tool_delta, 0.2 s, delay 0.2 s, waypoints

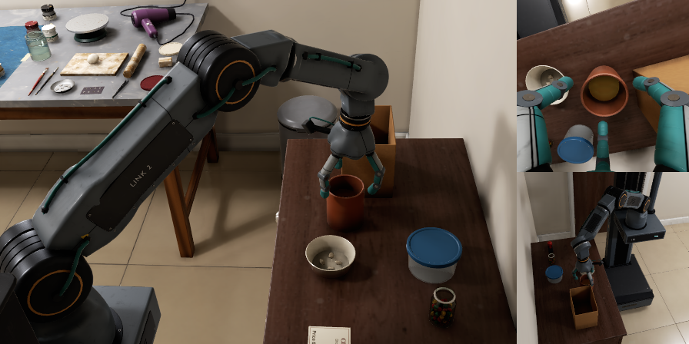R 117 804 987, -10 99 4, 78 6 62, 97, tips 0 -56 146, 49 29 147, -49 28 147. Camera 921, -5 61 79, 100 8 0

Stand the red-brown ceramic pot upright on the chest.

R506466432495491500499i501500500m500500500
